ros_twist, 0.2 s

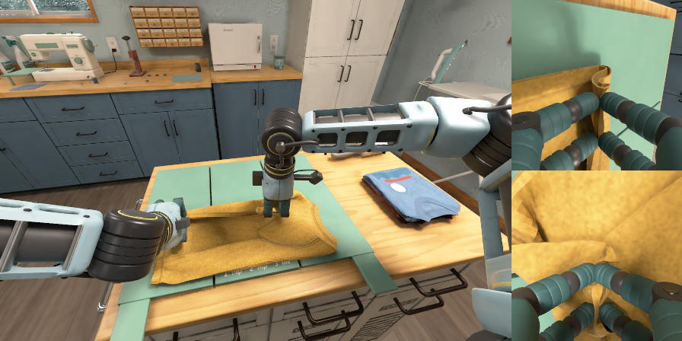R 450 -174 878, 12 -4 -99, -94 31 -13, 0, tips 19 -6 129, 19 4 128, -19 8 130, -19 -8 130. L 479 58 888, 73 -8 -68, 68 -7 73, 0, tips 18 9 130, 19 -6 129, -19 -6 129, -19 9 130. Base. Camera 136 -27 1253, 76 -24 -60, -30 -95 0

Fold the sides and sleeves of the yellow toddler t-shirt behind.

right_twist: {linear: {x: -0.012, y: 0.003, z: 0.022}, angular: {x: -0.01, y: -0.04, z: -0.05}}
right_gripper: {position: 0.000}
right_thumb: {thumb_x: 0.000, thumb_y: 0.000, thumb_z: 0.000}
right_index: {index_x: 0.000, index_y: 0.000, index_z: 0.000}
right_middle: {middle_x: 0.000, middle_y: 0.000, middle_z: 0.000}
right_ring: {ring_x: 0.000, ring_y: 0.000, ring_z: 0.000}
left_twist: {linear: {x: 0.000, y: 0.000, z: 0.000}, angular: {x: 0.00, y: 0.00, z: 0.00}}
left_gripper: {position: 0.000}
left_thumb: {thumb_x: 0.000, thumb_y: 0.000, thumb_z: 0.000}
left_index: {index_x: 0.000, index_y: 0.000, index_z: 0.000}
left_middle: {middle_x: 0.000, middle_y: 0.000, middle_z: 0.000}
left_ring: {ring_x: 0.000, ring_y: 0.000, ring_z: 0.000}
cmd_vel: {linear: {x: 0.000, y: 0.000}, angular: {z: 0.00}}
